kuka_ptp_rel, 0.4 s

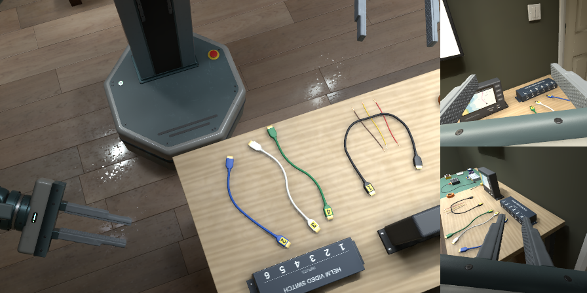R joints 39 57 -32 106 -71 46 -25, 657 -231 259, 45 83 -32, 80 -54 -28, 30. L joints -21 44 44 142 -100 45 -7, 484 396 339, 91 -41 -7, -42 -91 1, 128. Torso joints 665. Camera 821 -101 1049, -31 12 -94, 34 94 1

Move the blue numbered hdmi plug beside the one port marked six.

R: PTP_REL {A1 10.85, A2 -9.42, A3 -12.62, A4 2.22, A5 -25.09, A6 8.67, A7 25.03}
L: PTP_REL {A1 -0.03, A2 -0.02, A3 0.06, A4 0.02, A5 0.04, A6 0.01, A7 -0.01}
